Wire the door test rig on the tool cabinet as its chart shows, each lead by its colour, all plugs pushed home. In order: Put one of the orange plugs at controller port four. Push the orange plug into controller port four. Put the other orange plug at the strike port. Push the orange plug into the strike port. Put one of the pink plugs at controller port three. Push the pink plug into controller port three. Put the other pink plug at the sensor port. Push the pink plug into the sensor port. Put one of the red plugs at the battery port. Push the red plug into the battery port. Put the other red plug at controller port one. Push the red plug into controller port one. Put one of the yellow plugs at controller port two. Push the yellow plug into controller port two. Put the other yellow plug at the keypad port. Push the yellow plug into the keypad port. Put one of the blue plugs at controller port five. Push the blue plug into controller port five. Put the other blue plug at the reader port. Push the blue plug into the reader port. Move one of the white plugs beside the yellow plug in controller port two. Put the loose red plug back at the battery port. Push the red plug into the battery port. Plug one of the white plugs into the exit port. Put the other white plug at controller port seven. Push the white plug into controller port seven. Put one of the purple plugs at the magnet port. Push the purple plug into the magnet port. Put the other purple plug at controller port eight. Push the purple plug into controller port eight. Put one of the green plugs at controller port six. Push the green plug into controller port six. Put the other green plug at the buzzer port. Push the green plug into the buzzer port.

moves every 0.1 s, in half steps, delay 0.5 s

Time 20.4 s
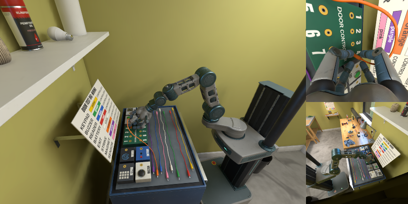C533 R464659424435576494440454566030t500475657i524500657m500524658r475500658e574582438

R500500500
hold
hold
hold
Rt500505500i495500500m500495500r505500500
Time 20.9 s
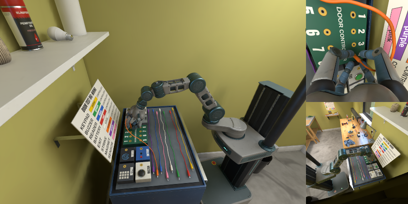C533 R462660424457590496430470565030t500475657i524500657m500524658r475500658e561589435

hold
Rt500505500i495500500m500495500r505500500
Rt500505500i495500500m500495500r505500500
Rt500505500i495500500m500495500r505500500
Rt500505500i495500500m500495500r505500500
Rt500505500i495500500m500494500r505500500
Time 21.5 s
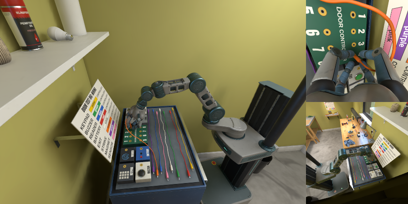C533 R462661424457590496430469565026t500478657i522500658m500523658r477500658e561589434

Rt500505500i494500500m500494500r505500500
Rt500503500i499500500m500499500r505500500
Ri497500498m500497498r502500499
Rt500513493i480500489m500479489r519500490
Rt500523485i466500476m500465476r532500477
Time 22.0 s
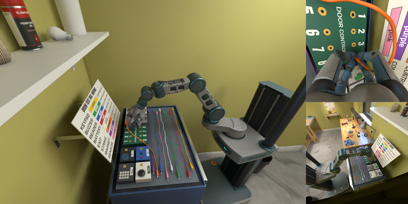C533 R462661424457590496430469565012t500485657i516500658m500516658r484500658e561589434

Ri467500477r532500477
Rt500523485i466500476m500465475r533500476
Rt500525483i463500471m500462470r536500472
Rt500527481i460500467m500459466r539500468
Rt500528480i458500465m500457464r540500466
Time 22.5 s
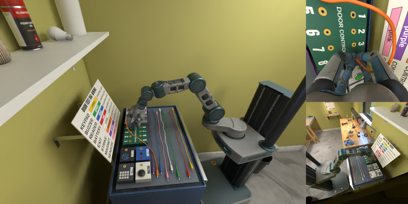C533 R462661424457590496430469565006t500488658i513500658m500513658r488500658e561589434

hold
hold
hold
R498500499
R496506499
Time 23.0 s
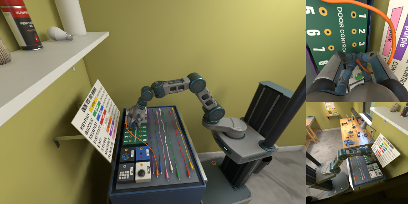C533 R462661424457590496430470565004t500489657i512500657m500512658r489500657e561589434

R496510499
R496516499
R496520499
R494524500
R494526500
R494530500
R494528500
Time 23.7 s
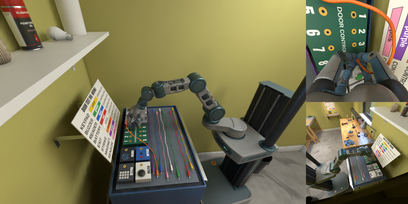C533 R462661424457590496430469565004t500489657i512500657m500512658r489500657e561589434

R494532500
R494534500
R494504500500500500500
R494504500499500498500
hold
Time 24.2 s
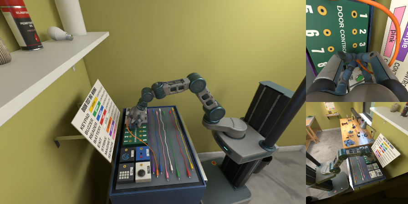C533 R462662424456590496430469565004t500490656i512500657m500512658r489500657e560589434

hold
hold
hold
R498502501500500500500
hold
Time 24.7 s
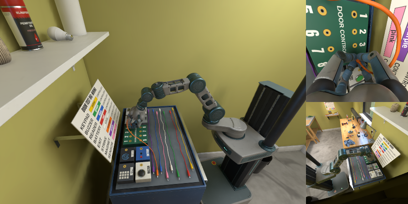C533 R462662424457590496430470565004t500490656i512500657m500512658r489500657e560589434

hold
hold
R500500500500500500500
hold
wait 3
Rt500525483i462500470m500461469r536500471
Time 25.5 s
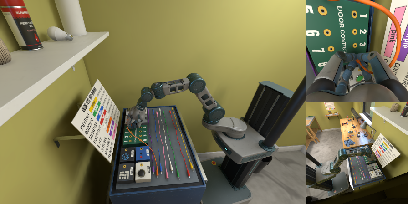C533 R462662424457590496430470565004t500490656i512500657m500512658r489500657e560589434

Rt500512492i478500485m500477484r521500486
Rt500497499i499500497m500499497r500500498
Rt500491501i508500500m500507500r492500501
Rt500491501i508500500m500508500r491500501
R500500500t500492502i508500501m500507501r491500502
Rt500497501i503500501m500503500r496500501
hold
Ri499500500m500499500
hold
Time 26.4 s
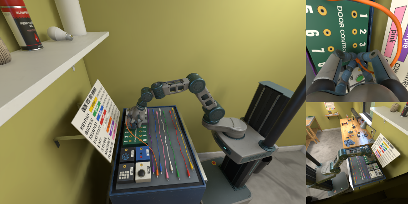C533 R462662424457590496430470565013t500484656i516500657m500516657r485500657e560589434

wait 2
R504494501501500502500
R511478501
R525460499498504501500t500500501
R538448496497508497500t500501500r501500500
R556446484493516491500
R577454470488528487500
R588464459483540484500
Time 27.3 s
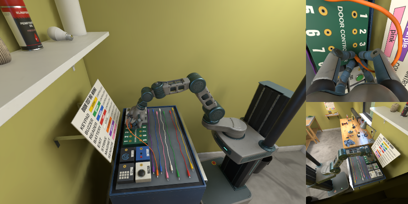C533 R463661424457590496430469565021t500480658i520500658m500520658r480500658e561589434

R591472447483546482500
R581482434481552483500
R566494415479556485500
R550504399480558487500
R540510389480558487500
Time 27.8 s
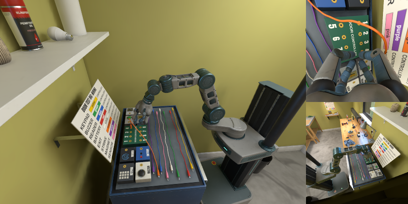C533 R477649420462592496440478577020t500480658i520500658m500520658r481500658e572582434

R537514388480558487500
R535514388480560489500
R535514388480560489500
R537514386482560488500
R533520389487556485500
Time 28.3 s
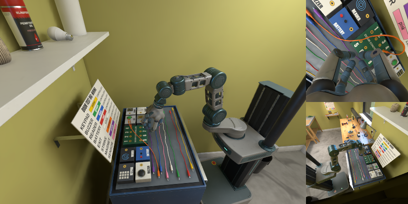C533 R496647399472596495483500599020t500480658i520500658m500520658r481500658e582578427

R532526391495552481500
R525536406500544479500
R519542426505532480500
R512536455506520484500
R507524479504510491500
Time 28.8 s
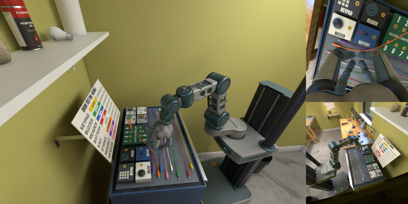C533 R506650369479597492537515592020t500480658i520500658m500520658r481500658e582579413

R502514493
hold
hold
hold
hold
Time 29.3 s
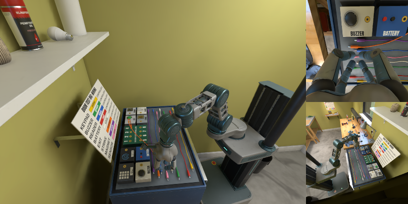C533 R512660350494600500565504576020t500480658i520500658m500520658r481500658e574586394

hold
R489508497
R478518494
R471530492
R468534490
R478528494
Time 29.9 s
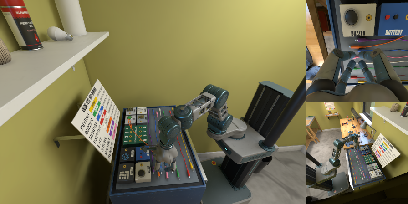C533 R512661350495600500565504575020t500480658i520500658m500520658r481500658e573587393

R489522497
R496516499
R496510499
R494508500
R496504499m500504502
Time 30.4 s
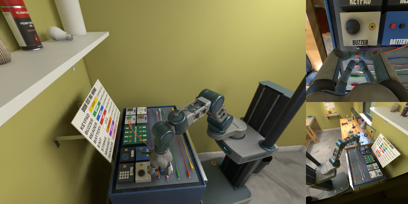C533 R506667348495600500566503575020t500480658i520500658m500520658r481500658e568591390

R502494499
R508482500m500503501e507494509
R523466502e516484514
R534458503m500500499
R536462502
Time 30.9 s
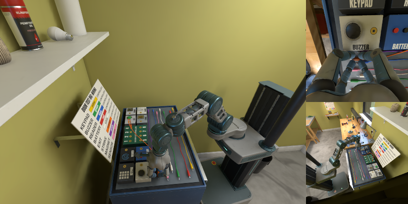C533 R504669348495600500566504575018t500480658i518500656m500518657r481500658e566593389

R527474501
R515486500
hold
R502500499
hold
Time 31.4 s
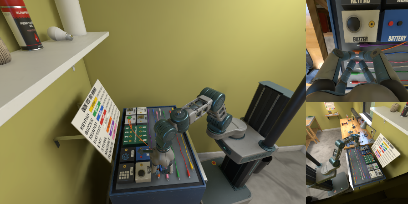C533 R509662348494600499565504575021t500480658i519500657m500520658r481500658e569590391

hold
hold
R489510499
R479520498500502500500
R470532498500504500500
R468536497500504500500
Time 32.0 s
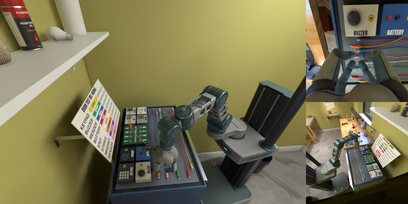C533 R512660348495600500565504576021t500480658i519500657m500520657r481500658e572588392

R477534498
R487526499500502500500
R494516502
R494510502
R494506502m500500501
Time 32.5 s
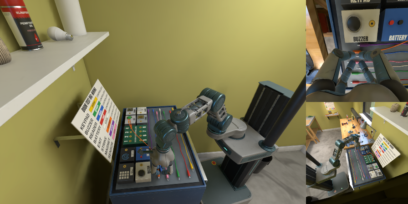C533 R508665348495600500567503574021t500480658i519500657m500520657r481500658e569590391

R494502502
R500490500
R507478502i502500501
R523466500
R535460500
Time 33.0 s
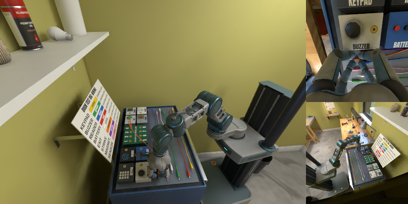C533 R505670347495600500568503574020t500480658i518500657m500519657r481500658e566593389

R535462500
R527472501500500500500
R515486500
hold
hold
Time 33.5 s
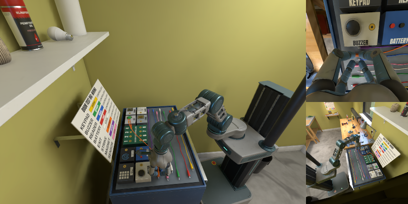C533 R507665347495600500568504574020t500481658i520500658m500519658r481500658e568592390

hold
hold
R490512501
R479524500500502500500
R468536498
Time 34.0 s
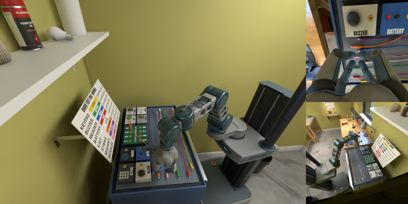C533 R512660348495600500568504574020t500481658i520500658m500519658r481500658e573588392

R468542498500502500500
R479536500
R492524500
R502512501
R506506500
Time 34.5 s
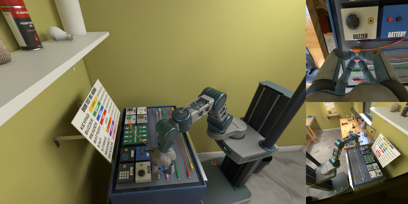C533 R509663348495600500568504573020t500481658i520500658m500519658r481500658e571589391

Rm500503501
Rm500505502
hold
Rm500506502
hold
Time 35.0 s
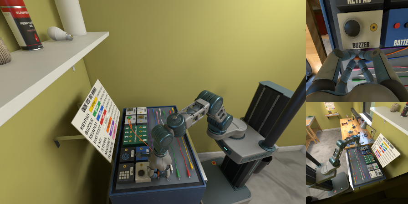C533 R506670347495600500569503572017t500481658i520500658m500516656r481500658e567593389

R501502502t500505500i495500500m500499502r506500500
R502504501
R502506501t500506500i494500500m500498502r506500500
R500506500t500506500i494500500m500497501r506500500
Rt500506500i494500500m500497501r506500500
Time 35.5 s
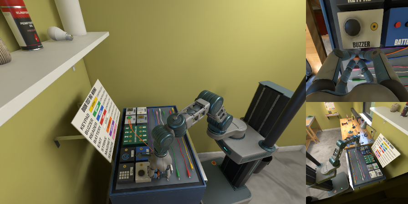C533 R506670347495600500569503573017t500481658i520500658m500517656r481500658e567592389

R501504502t500500499i500500499m500495500r506500499
Rt500499499m500494500r507500499
Rm500493499
Rt500509497i489500495m500491495r511500494
R498504501
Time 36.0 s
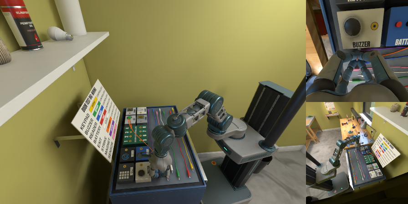C533 R506670347495600500569504573007t500487658i514500658m500513658r487500658e567592389

R498502501i488500496m500491494r511500493
R501500502t500509496i487500495m500489494r513500493
R501498502t500510495i486500494m500488493r514500492
Rt500511494i485500492m500486492r516500491
Ri484500491m500485491r517500490
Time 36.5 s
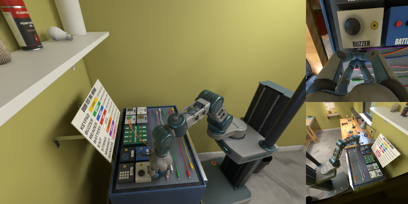C533 R507670347495600500569504573005t500487658i514500657m500511659r489500659e567592389

Rt500512494i483500491m500484491r518500490
R500500500t500513493i482500490m500483490r519500489
Rt500514493i481500489m500482489r520500488
R500494500t500514492i480500488m500480488r521500487
R501484502499500502500t500515491i479500487m500479487r523500486
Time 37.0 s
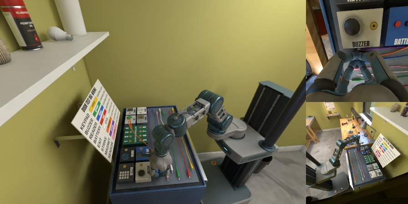C533 R506670347495600500569503573005t500487658i513500658m500512658r488500659e567592389

R501464510496494507500t500516491i477500486m500478486r524500485
R501446525494484514500
R498434551493468521500t500517490i475500484m500476484r526500483
R494434574497452526500
R488440597502442529500t500519489i473500482m500474482r528500481e554460597
R485450608508436529500i472500482m500473482r529500481e550468598
R482464615516438527500t500520488i471500481m500472481r530500480e547478586
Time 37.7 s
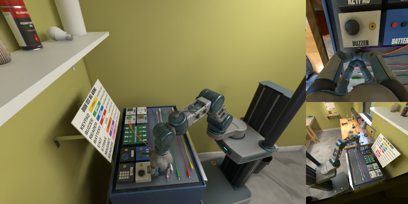C533 R506666348493600499567506574005t500488658i513500658m500512658r488500659e569590391

R483474617522440525500t500521488i470500480m500471480r531500479
R483482617527442523500t500522487i469500479m500470479r532500478
R482484619529444523500t500522486i468500477m500469477r533500476
R482486619531446522500t500523485i467500476m500468476r534500475
R482486619533448522500
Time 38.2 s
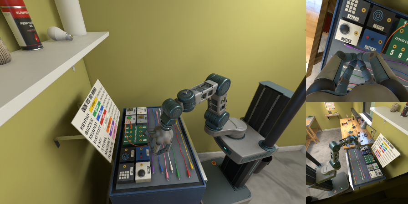C533 R503650368472595489527518595005t500488658i513500658m500512658r488500659e582579413

R482488619536448523500t500524484i465500474m500466474r536500473
R477490617534450524500
R466498607531460531500t500526483i463500472m500464472r538500471
R450510597525470539500
R433526579516480550500t500527482i462500470m500462470r539500469
